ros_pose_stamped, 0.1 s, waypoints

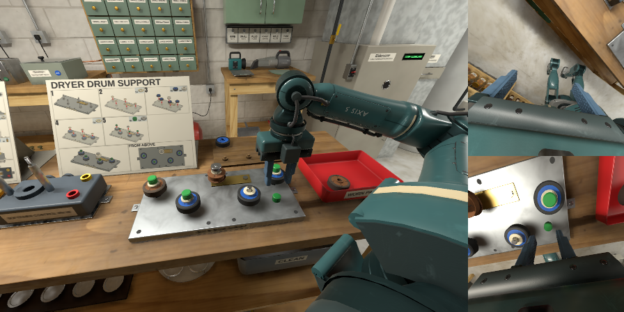R 309 -341 90, -1 1 -100, -47 -89 0, 40. L 309 271 302, 0 1 -100, 0 -100 -1, 110. Base. Head -37 34. Camera 100 -53 389, 66 -49 -56, -60 -80 0
right_pose: {position: {x: 0.3092, y: -0.3414, z: 0.0899}, orientation: {x: -0.971, y: 0.240, z: 0.004, w: 0.003}}
right_gripper: {position: 0.0396}
left_pose: {position: {x: 0.3092, y: 0.2711, z: 0.3020}, orientation: {x: -1.000, y: 0.000, z: 0.001, w: 0.003}}
left_gripper: {position: 0.1100}
base: {forward: 0.0000, left: 0.0000, turn_left: 0.000}
head: {pan: -0.640, tilt: 0.600}

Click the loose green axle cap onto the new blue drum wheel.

right_pose: {position: {x: 0.3076, y: -0.3460, z: 0.0751}, orientation: {x: -0.971, y: 0.238, z: 0.003, w: 0.003}}
left_pose: {position: {x: 0.3098, y: 0.2711, z: 0.3017}, orientation: {x: -1.000, y: 0.000, z: 0.000, w: 0.000}}
base: {forward: 0.0004, left: 0.0000, turn_left: -0.001}
head: {pan: -0.638, tilt: 0.600}
